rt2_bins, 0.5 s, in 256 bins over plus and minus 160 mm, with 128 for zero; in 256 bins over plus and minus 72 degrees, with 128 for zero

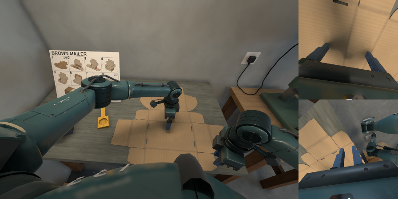R 322 -173 126, -1 0 -100, -99 11 1, 23. L 518 29 28, 0 0 -100, 98 18 0, 110. Base. Head 15 46. Camera 107 21 588, 67 18 -72, 26 -96 0

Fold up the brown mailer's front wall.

0 115 206 69 128 128 158 255 128 128 128 128 128 128 0 128 128 128 128 128
